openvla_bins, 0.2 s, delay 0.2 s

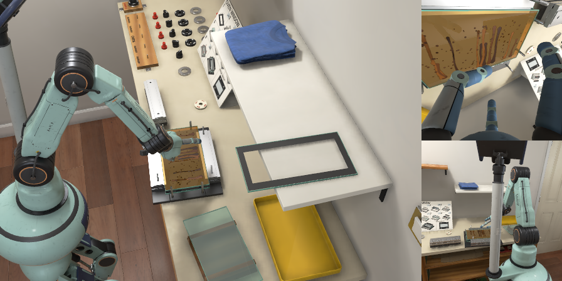R -121 29 1831, 20 13 97, 22 -97 8, 99, tips 0 -8 147, 71 41 147, -71 41 147. Base. Camera 1491, -3 -68 -73

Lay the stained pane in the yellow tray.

138 157 102 146 110 107 176 128 128 128 128 128 128 128 128 128 128 128 128
